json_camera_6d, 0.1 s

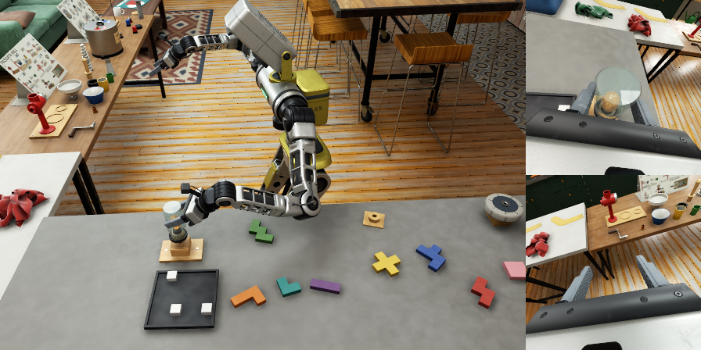R -495 -481 1912, -82 42 39, 4 -63 77, 79. L -279 129 1306, -81 36 46, 15 -63 76, 59. Base. Camera 1088, -3 -77 -64
{"right": {"position": [-0.495, -0.481, 1.912], "rotation": [-0.572, -0.649, -0.502, 0.042, -0.634, 0.772], "gripper": 0.079}, "left": {"position": [-0.279, 0.129, 1.306], "rotation": [-0.563, -0.686, -0.461, 0.149, -0.633, 0.760], "gripper": 0.059}, "base": [0.000, 0.000, 0.000]}

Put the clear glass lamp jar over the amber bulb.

{"right": {"position": [-0.494, -0.481, 1.912], "rotation": [-0.572, -0.649, -0.502, 0.042, -0.634, 0.772], "gripper": 0.079}, "left": {"position": [-0.279, 0.136, 1.313], "rotation": [-0.562, -0.686, -0.461, 0.149, -0.633, 0.760], "gripper": 0.053}, "base": [0.000, 0.000, 0.000]}
